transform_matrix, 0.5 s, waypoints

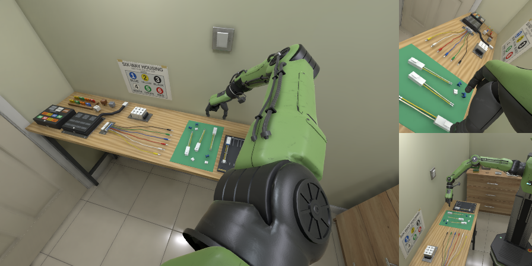R 384 -621 939, 0 0 -100, 93 37 0, 42, tips 15 6 124, 15 84 125, 6 43 75, -10 40 66. Head -55 48. Camera 95 -65 1500, 38 -55 -74, -82 -57 0
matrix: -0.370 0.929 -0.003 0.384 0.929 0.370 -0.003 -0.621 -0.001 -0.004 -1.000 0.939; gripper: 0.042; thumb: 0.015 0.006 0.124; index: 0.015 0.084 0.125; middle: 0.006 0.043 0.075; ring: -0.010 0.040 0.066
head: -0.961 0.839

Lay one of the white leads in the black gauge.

matrix: -0.369 0.929 -0.003 0.384 0.929 0.369 -0.005 -0.621 -0.004 -0.004 -1.000 0.939; gripper: 0.021; thumb: 0.015 0.020 0.124; index: 0.015 0.072 0.125
